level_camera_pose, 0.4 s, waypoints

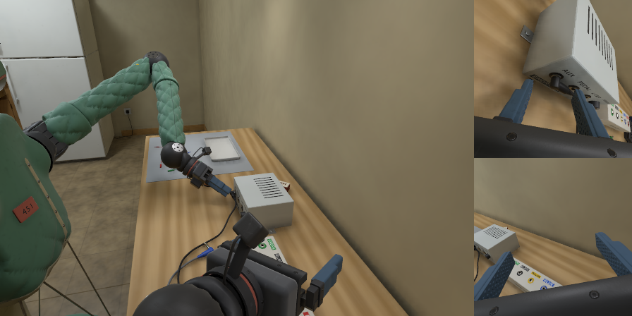R 80 296 314, 63 21 75, 78 -14 -62, 110. L -36 518 817, 82 52 -25, 18 -64 -75, 53. Camera 570, 0 44 90, 100 0 0
R520574328563521575578486438110 L491630454582552475518436425053

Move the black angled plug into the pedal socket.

R520574329563521575577486438110 L494631453582551475518436425053
